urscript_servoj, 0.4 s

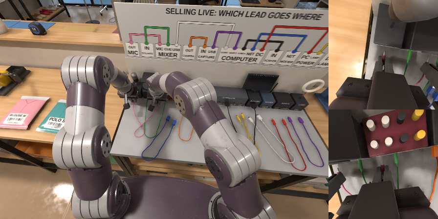R joints -34 43 16 67 -16 37 45, 552 103 36, 34 4 -94, 1 -100 -4, 10. L joints 8 28 21 91 14 21 -20, 551 241 37, 34 -4 -94, 0 -100 4, 9. Torso joints 648. Base. Camera 18 10 657, 61 7 -79, 11 -99 0
servoj([-0.5977, 0.7502, 0.2814, 1.1728, -0.2731, 0.6400, 0.7931]) # right
rq_move(229) # right
servoj([0.1442, 0.4807, 0.3644, 1.5929, 0.2414, 0.3680, -0.3477]) # left
rq_move(230) # left
set_torso([0.648])
set_base([0.000, 0.000, 0.0000])

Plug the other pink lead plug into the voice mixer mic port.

servoj([-0.5760, 0.8112, 0.2335, 1.0903, -0.2405, 0.7028, 0.7361]) # right
rq_move(255) # right
servoj([0.1354, 0.5310, 0.3314, 1.5095, 0.1992, 0.4316, -0.2952]) # left
rq_move(255) # left
set_torso([0.640])
set_base([0.000, 0.000, 0.0002])
